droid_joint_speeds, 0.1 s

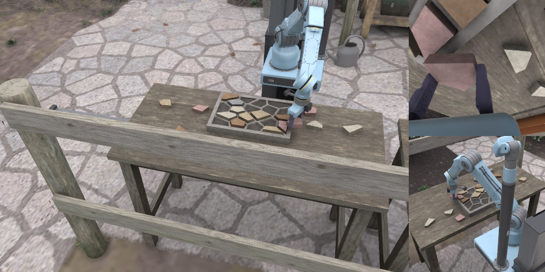R joints -27 40 -16 100 3 49 -74, 567 142 91, 0 0 -100, -90 44 0, 58. Torso joints 520. Base. Camera 1862 172 1184, -68 -26 -69, -30 95 -6

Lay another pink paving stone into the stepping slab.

[0.30, -0.09, -0.12, 0.29, 0.24, -0.29, -0.02, 0.33, 0.012, 0.000, 0.000, 0.00]
